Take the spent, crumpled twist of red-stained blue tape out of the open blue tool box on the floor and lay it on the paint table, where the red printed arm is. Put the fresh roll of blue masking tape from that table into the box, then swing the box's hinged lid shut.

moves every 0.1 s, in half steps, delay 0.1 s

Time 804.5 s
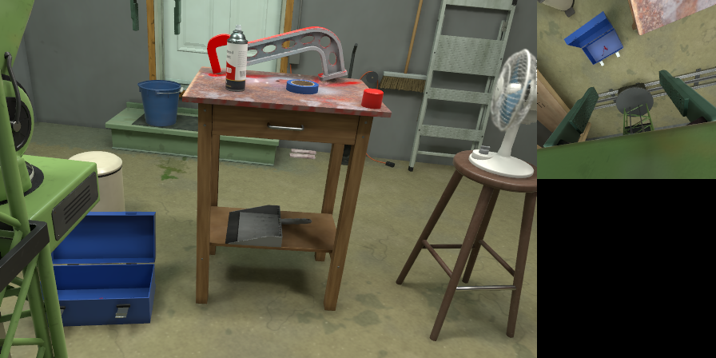C526 R425542555500600500600500493104e410401471

hold
B500505506
B500516518
B500528531
B501532535
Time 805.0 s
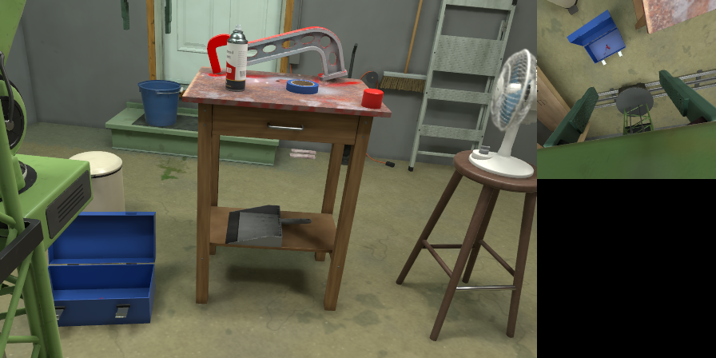C526 R410542557500600500600500498104e399401472

B501524526
B500509511
hold
hold
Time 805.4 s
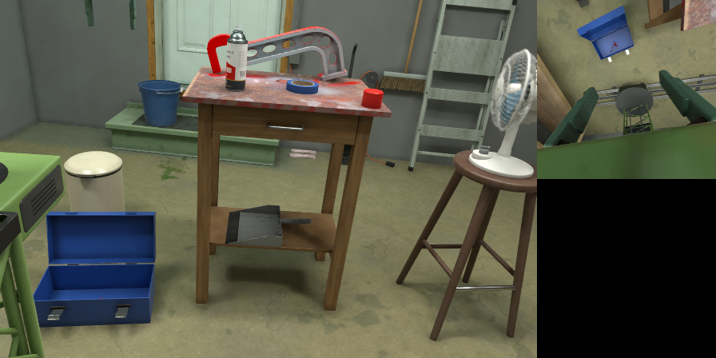C526 R395542558500600500600500503104e388401473

hold
hold
hold
hold
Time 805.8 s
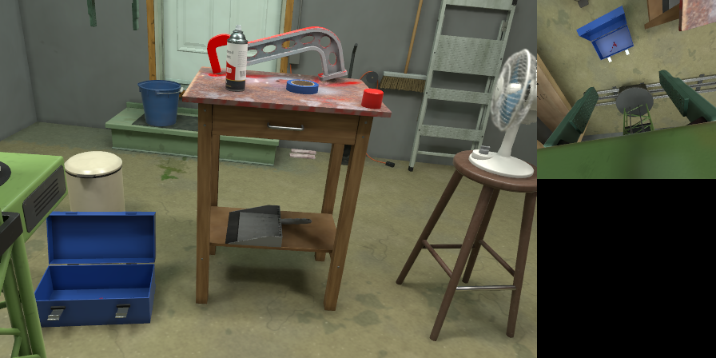C526 R396542558500600500600500503104e389401473

hold
R500506500
R500514500e500514500
R500524500e500526498
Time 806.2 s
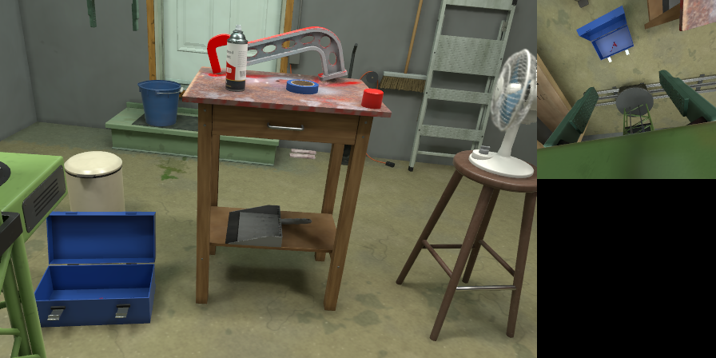C526 R396543558500600500600500503104e388402473

R500530500e500534498
R500536500e500538500
R500546500e500542502
R500552500e501546506
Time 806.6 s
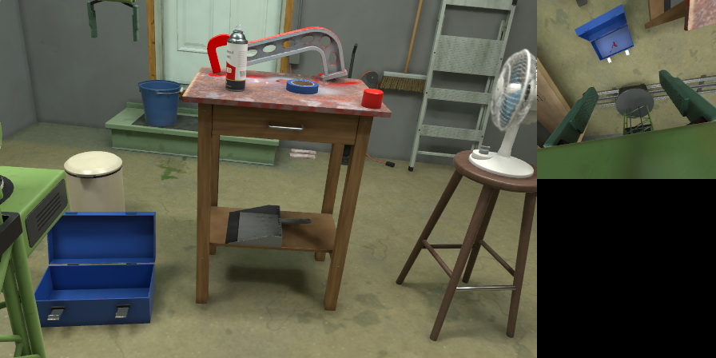C526 R396552558500600500600500503104e388411473

R500550500e501544504
R500542500e500542500
R500538500e500540498
R500540500e500540500
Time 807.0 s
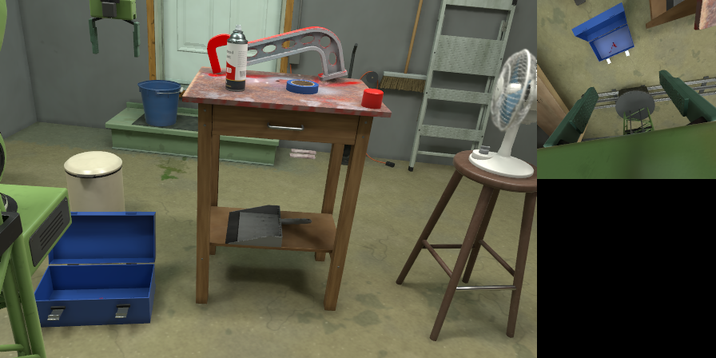C526 R396562558500600500600500503104e389420474

R500542500e500540500
R500542500e500542500
R500538500e500540498
R500540500e500540500
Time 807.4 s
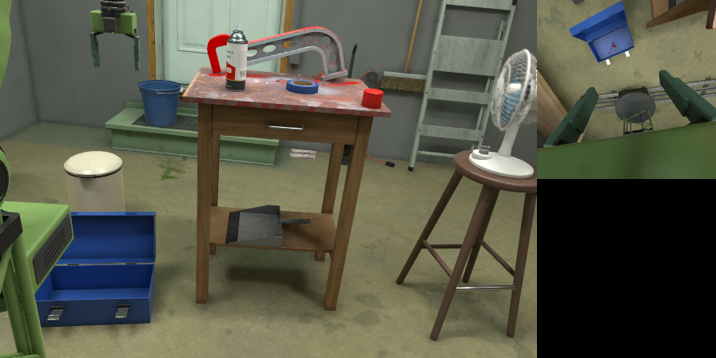C526 R396571558500600500600500503104e389429474

R500540500e500540500
R500538500e500540498
R500538500e500540498
R500544500e500542502
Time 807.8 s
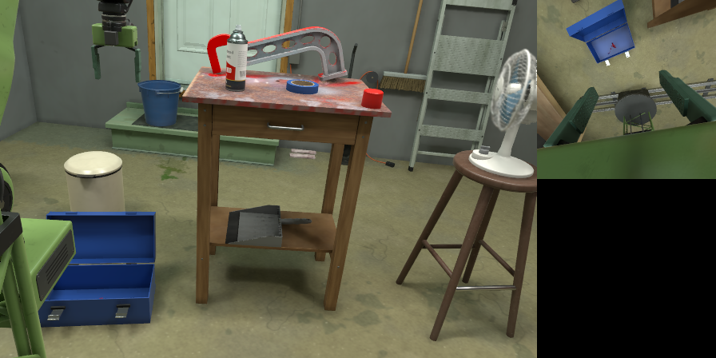C526 R396580558500600500600500503104e389438474

R500542500e500540500
R500538500e500540500
R500536500e500538498
R500540500e500540500
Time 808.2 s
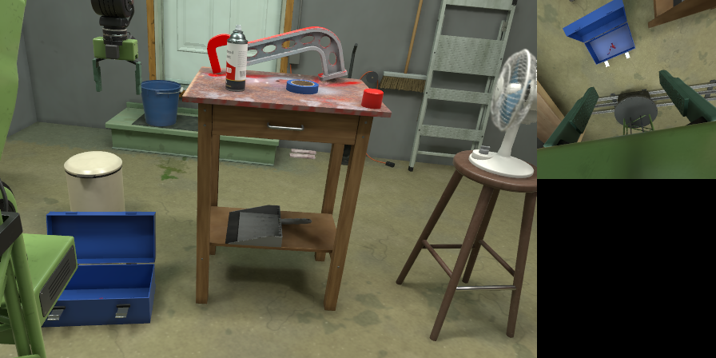C526 R396589558500600500600500503104e389447474

R500538498e500540498
R500542500e500540500
R500540500e500540502
R500540500e500540500
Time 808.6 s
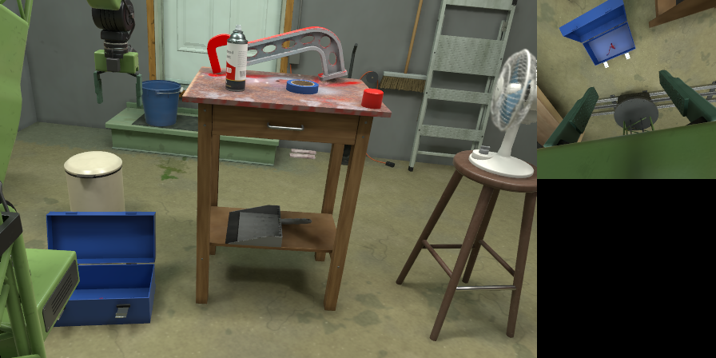C526 R396598558500600500600500503104e389456474

R500538500e500540498
R500540500e500540500
R500538500e500540500
R500532500e499538496
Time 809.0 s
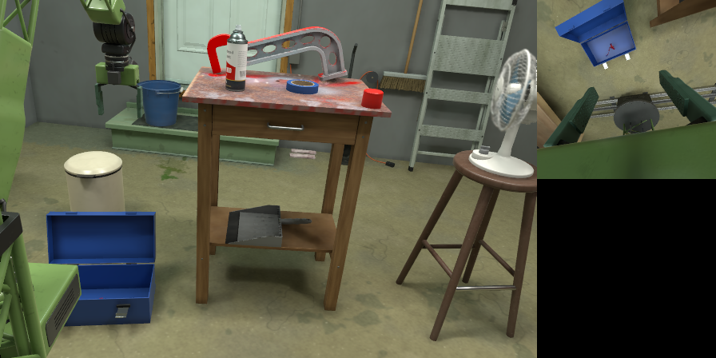C526 R396607558500600500600500503104e389465474

R500524500e499532492
R500514500e499520496
R500506500
hold
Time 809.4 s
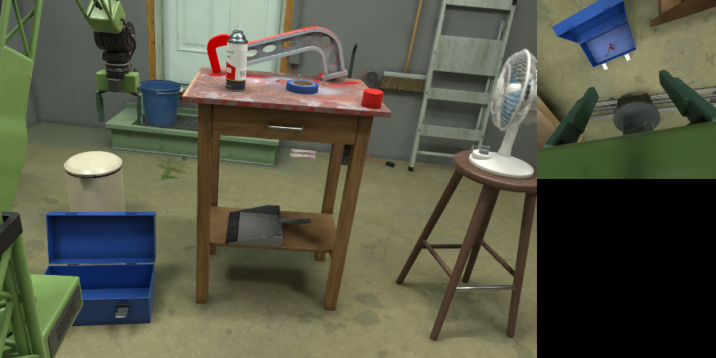C526 R396610558500600500600500503104e388470472

hold
hold
hold
R494520501500502500482
R487542502
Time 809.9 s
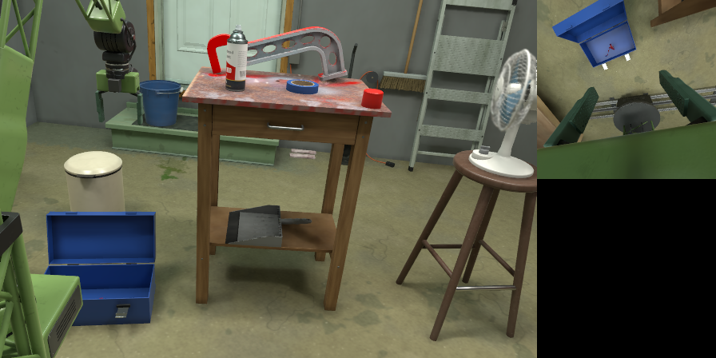C526 R396611558500600500600500503104e388470474

R483564505500506500500
R479578506500510500500
R473594505500516500500
R471598505500524500500
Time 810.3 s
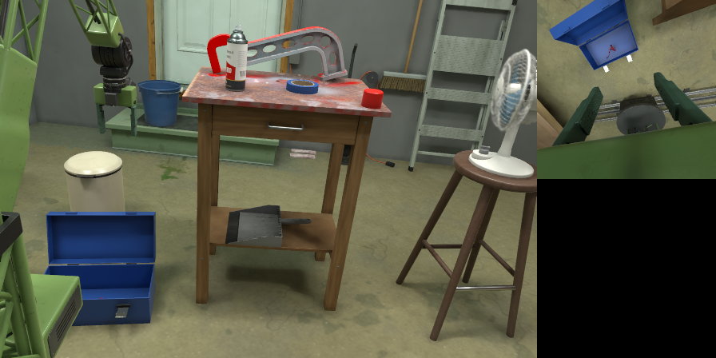C526 R391626559500600500600500497086e387477486

R470600507500526500500
R471602505500526500500
R471602505502526500500
R471602505502528500500
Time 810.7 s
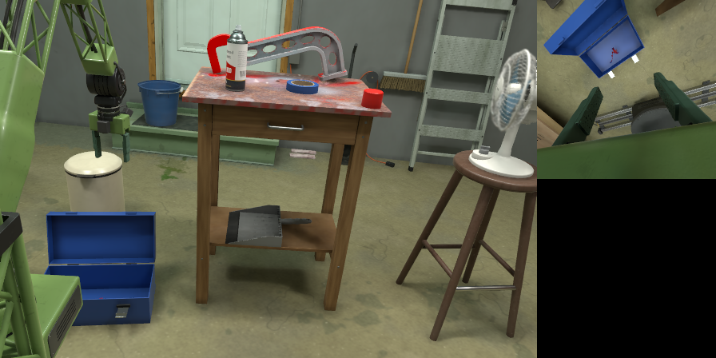C526 R385649560500600500597500477086e383488502

R471602505500528500500
R470602507500526500500
R472602507500526500500
R473602505500526500500
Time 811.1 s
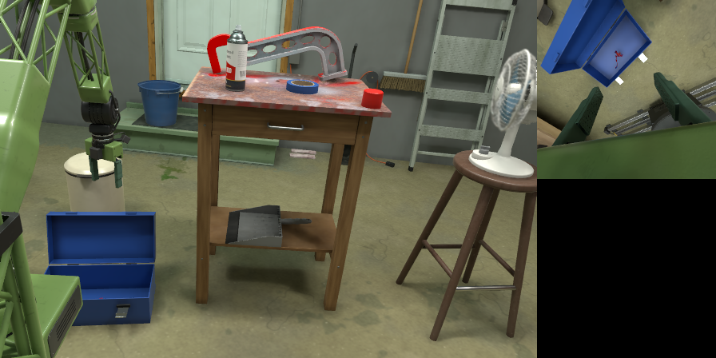C526 R378672562500600500590500457086e378503520

R473602505502526500500
R473602505502528500500
R473600503500528500500
R473602505500526500500
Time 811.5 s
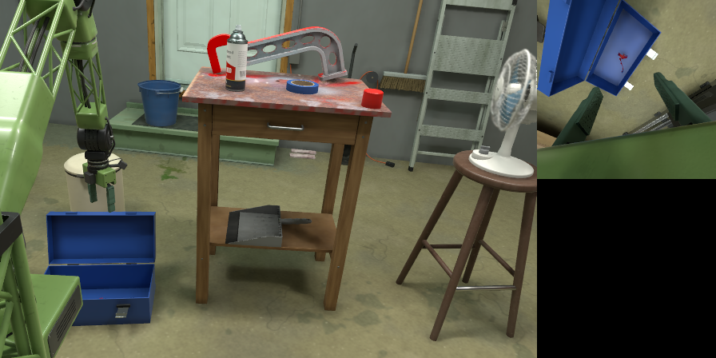C526 R372694563500600500579500439086e373522535

R475602506500526500500
R475602506500528500500
R475602506502528500500
R475604504502528500500
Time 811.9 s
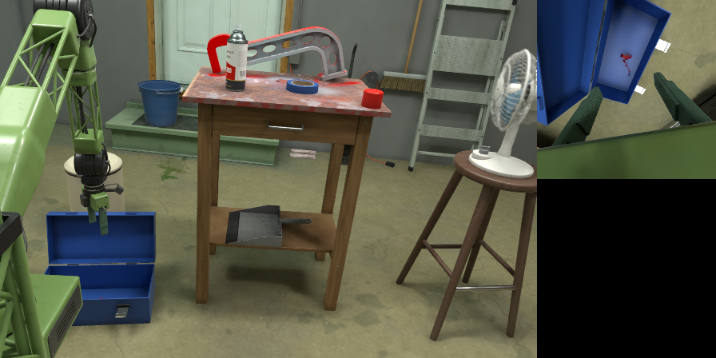C526 R366717564500600499564499423086e367542548

R475602504500528500500
R477602504500526500500
R479602506502524500500
R479602504500520500500
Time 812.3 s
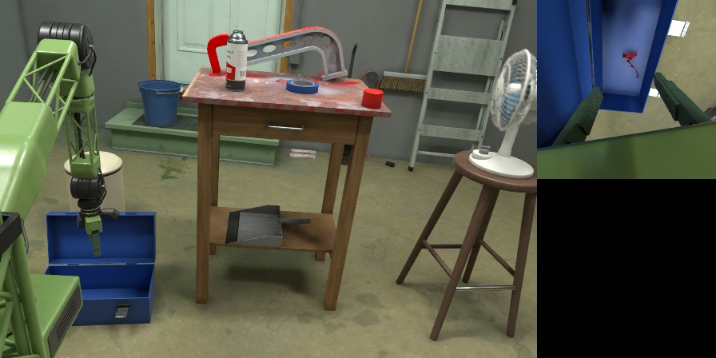C526 R361740565500600500547500412086e361564557

R481592505
R487578502
R492558501
R496538501
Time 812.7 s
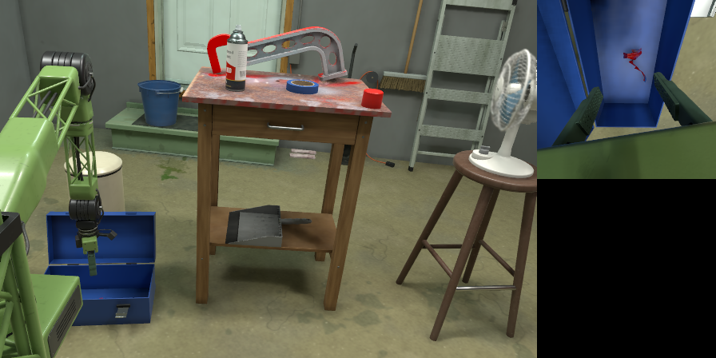C526 R357759565500600499541499409086e358582562

R498518500
hold
R500500500
hold
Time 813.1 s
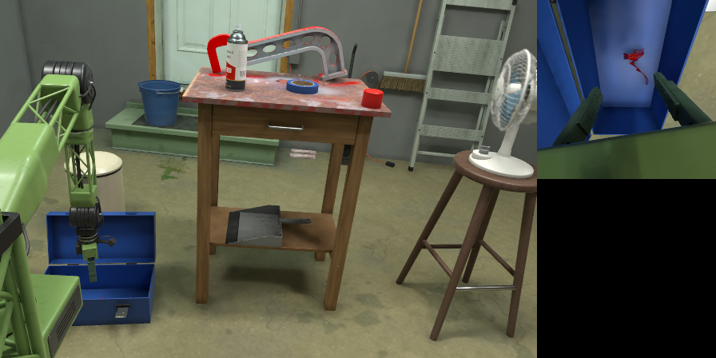C526 R357763565500600500541500409086e357584562

R502502498
R513510494
R525520488
R529542485502502500500
R527564487
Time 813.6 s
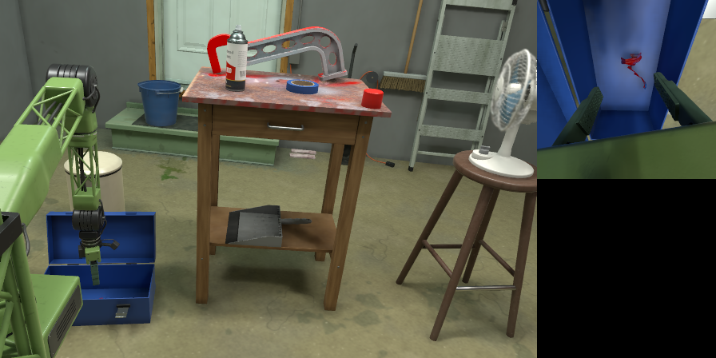C526 R361768563500600500541500409086e361589564

R520582489
R511590494
R505590497
R502580498500500500500
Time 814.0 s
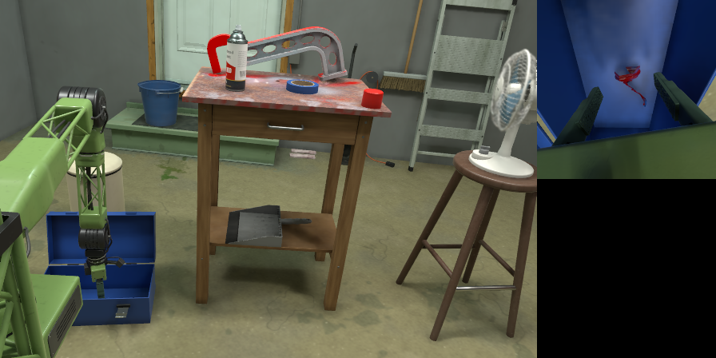C526 R364787562500600500541500409086e364608567

R502564500
R500548500
R500534500
R500526500
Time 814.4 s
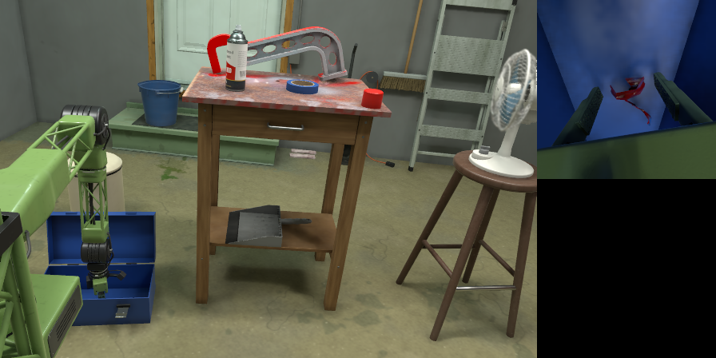C526 R364799561500600500541500409086e364620568

R500514502
R500504500
hold
R500500500500500500460
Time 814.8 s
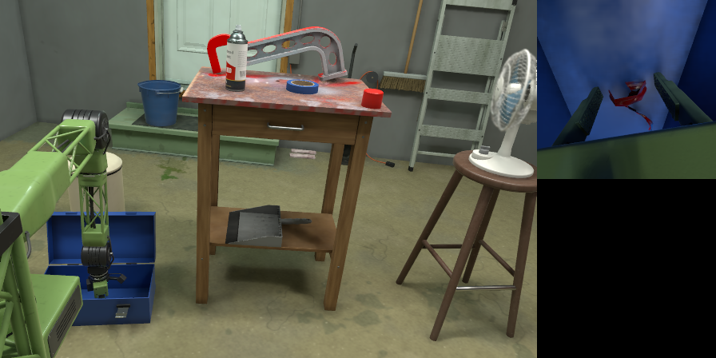C526 R365801561500600500541500409086e364622568

R500500500500500500460
R500500500500500500460
R500500500500500500460
R500500500500500500460
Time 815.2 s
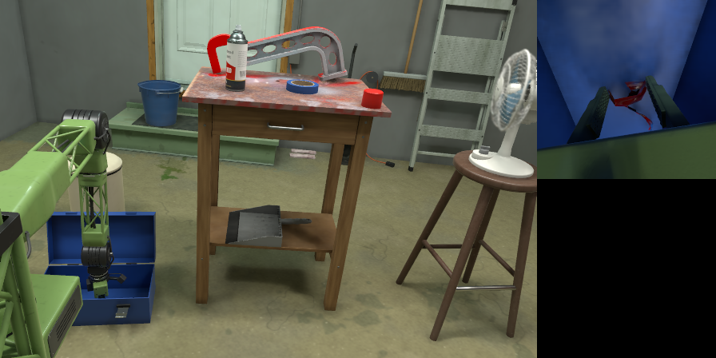C526 R365801561500600500541500409059e364622568

R500500500500500500490
R500500500500500500490
R500500500500500500490
hold
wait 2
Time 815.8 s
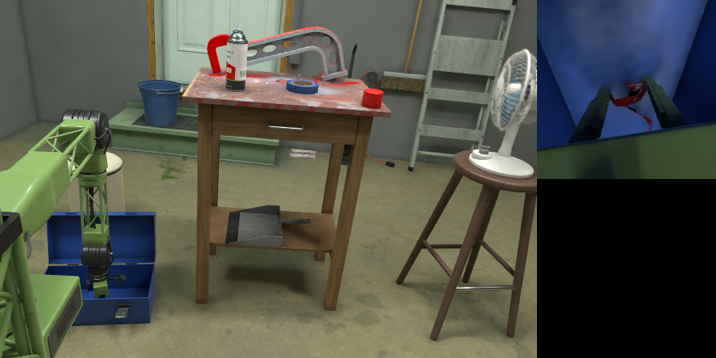C526 R364801561500600500541500409058e364622568

hold
R500480500
R500456500
R500432500
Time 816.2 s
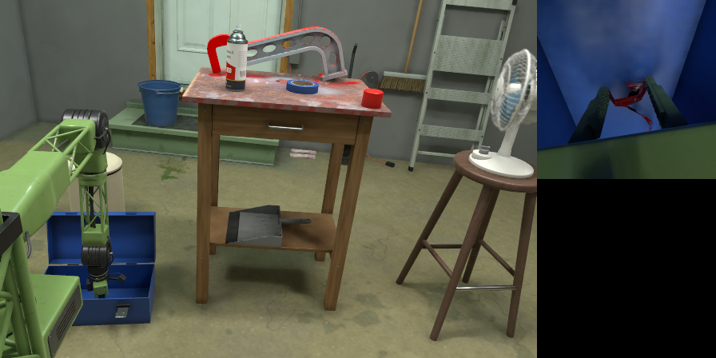C526 R364798561500600500541500409058e364617568

R500416500
R500400500
R500396500
R504394503
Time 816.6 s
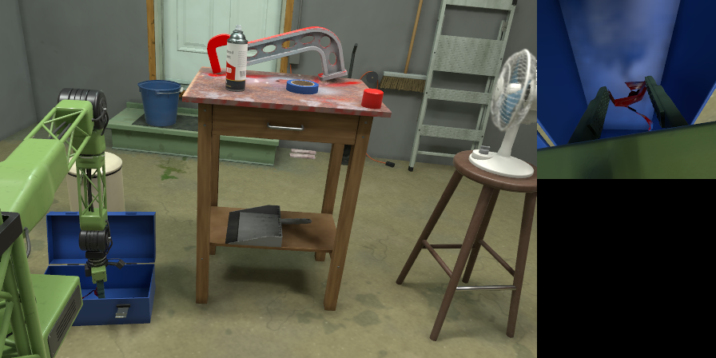C526 R364778561500600501541501409058e364596566

R509394506500502500500
R515394509
R518394511498500500500
R520394514498498500500
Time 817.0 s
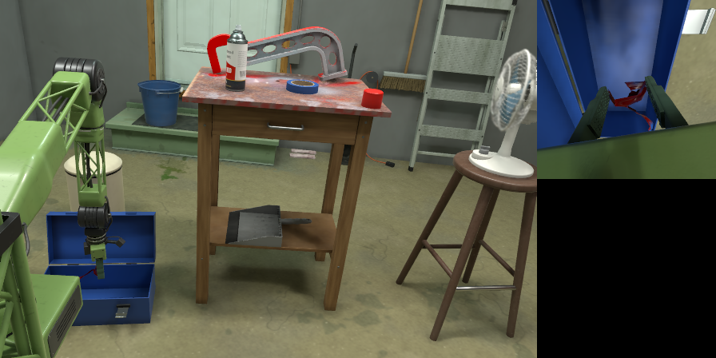C526 R367754563500600501540501408058e368572560

R522396512
R522396512500498500500
R522396512500496500500
R520396514
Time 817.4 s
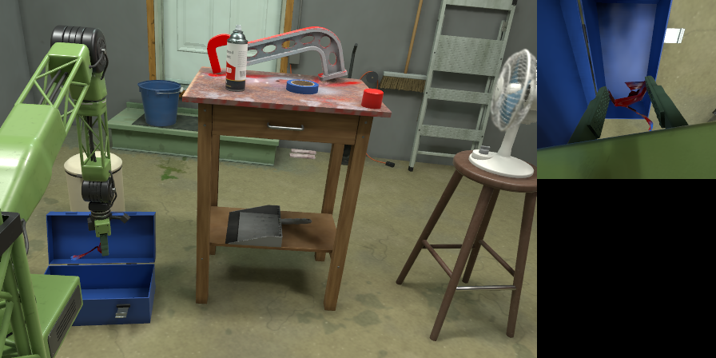C526 R372731566500600501542501409058e373550552

R520396514498496500500
R522396514
R522396514500498500500
R522396512500496500500
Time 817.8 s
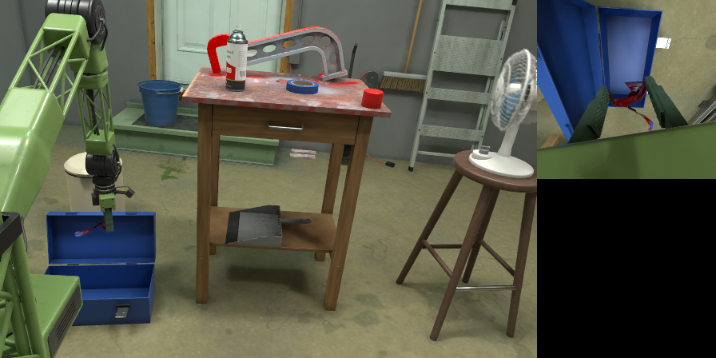C526 R376707569500600500544500410058e378529540

R522396512500496500500
R522396514
R522394514500498500500
R522396512500496500500
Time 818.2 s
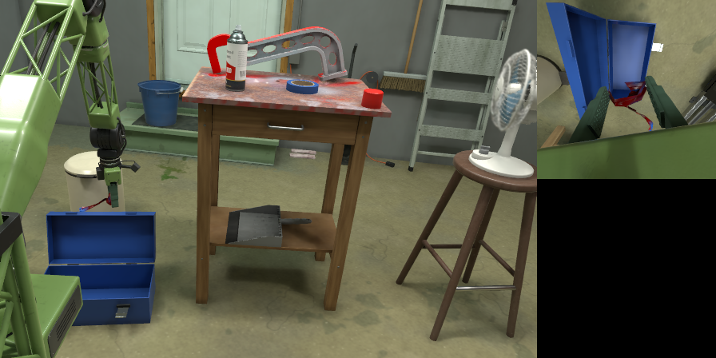C526 R381684572500600500546500411058e382511527

R520396512500496500500
R520396514498496500500
R522396514
R522398512500496500500
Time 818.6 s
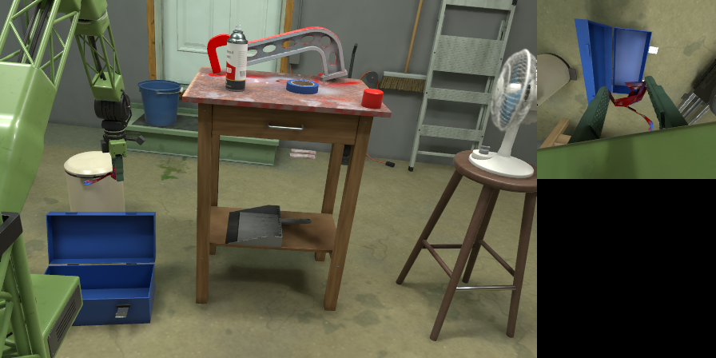C526 R386660575500600500548500412058e385497513

R522396512
R522396512500498500500
R522396514500496500500
R520396514500496500500
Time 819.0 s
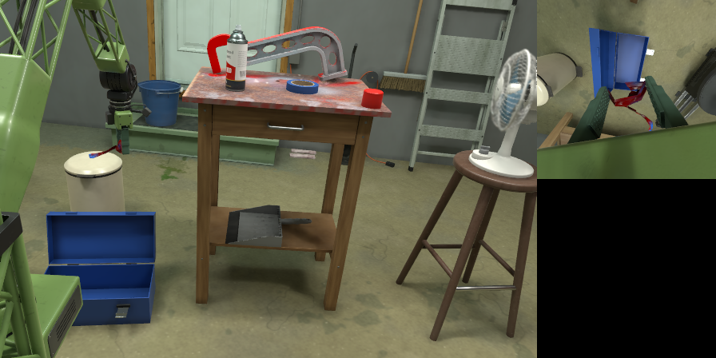C526 R391637577500600500551500414058e387486499

R522396514500496500500
R522396514
R522396512500496500500
R522396512
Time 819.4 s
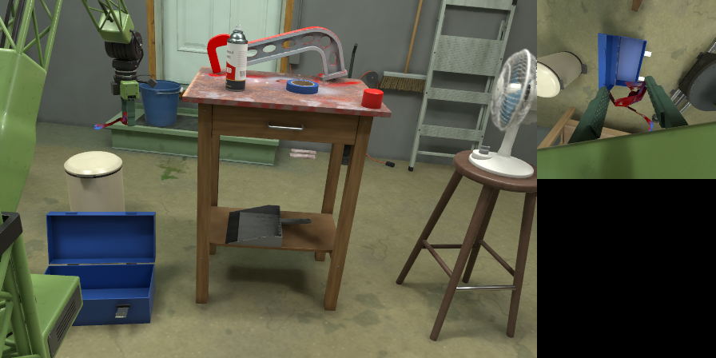C526 R395614580500600500553500415058e389478488

R522396514500496500500
R522398514
R522396512498496500500
R522396512
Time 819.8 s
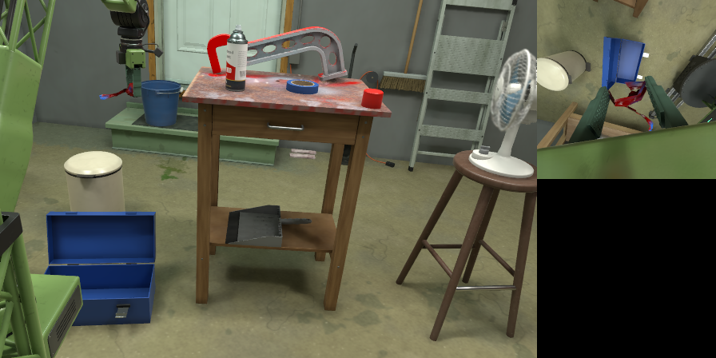C526 R400590583500600500555500417058e391473480

R520398514500496500500
R520396514
R522400514500496500500
R520410512
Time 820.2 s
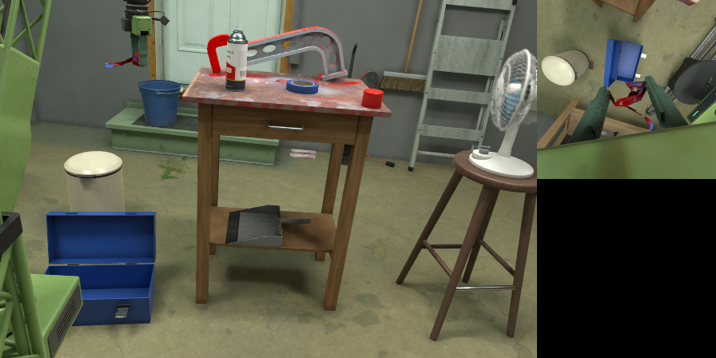C526 R405567586500600500558500418058e392471476

R518422511
R513442508500502498500
R507462505
R504482503
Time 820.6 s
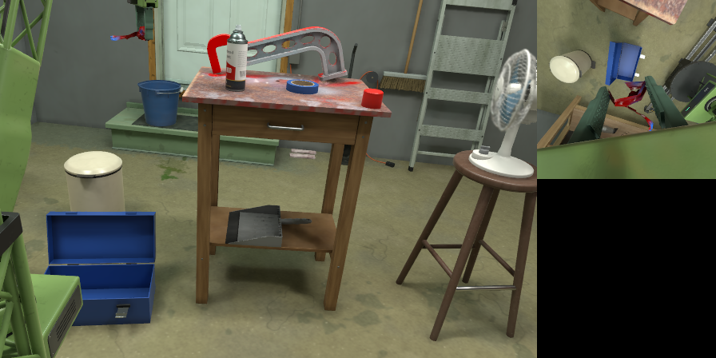C526 R408551588500600500558500418058e393471475

R502496502
hold
hold
B500499499
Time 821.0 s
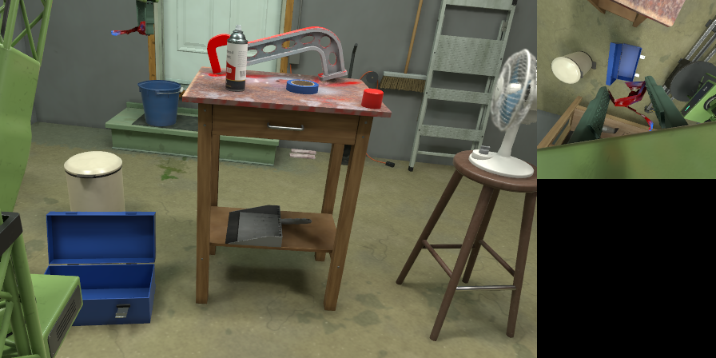C526 R409550589500600500558500418058e393471475

B500494496
B499484489
R502500500500500502500 B497473482
B497463475
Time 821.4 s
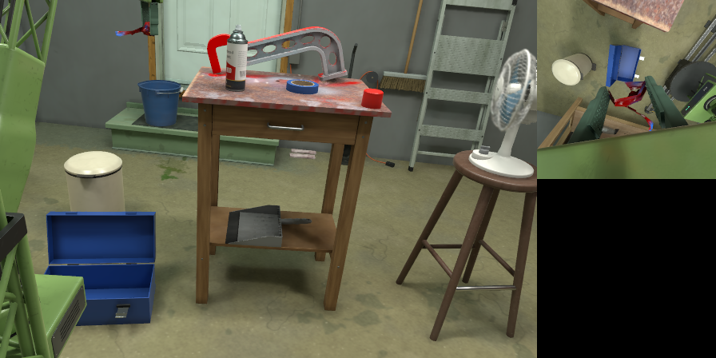C526 R418550588501600500556500417058e402471474

B497454469
B497447464
B499442461
R500502500 B501440459
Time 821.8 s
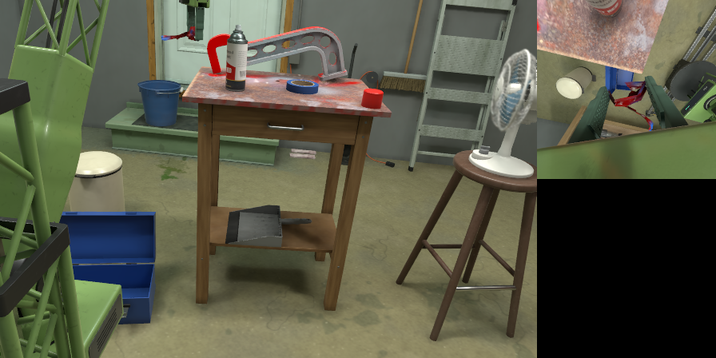C526 R460549582500600500547500412058e435471471

B503440459
B504442460
B505446463
B507452467
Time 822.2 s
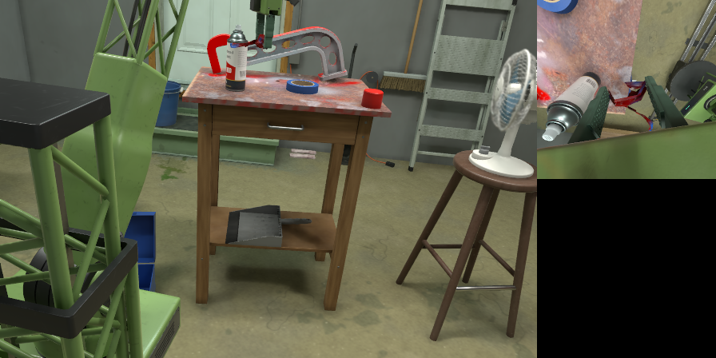C526 R511550572499600500536500407058e472471465

B507461473
B505471479
B504481486
B502491494
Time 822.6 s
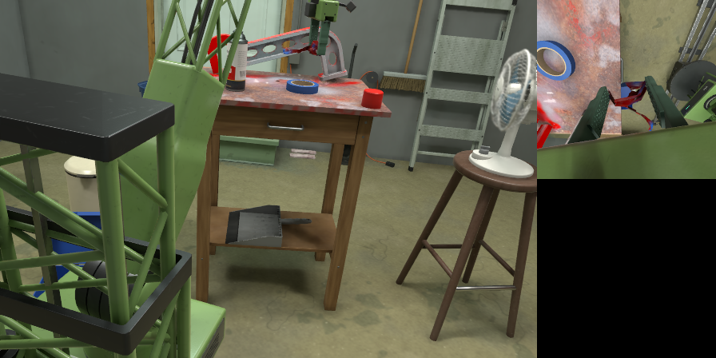C526 R542550565499600500529500404058e492471462

hold
R498498500500500498500
hold
hold
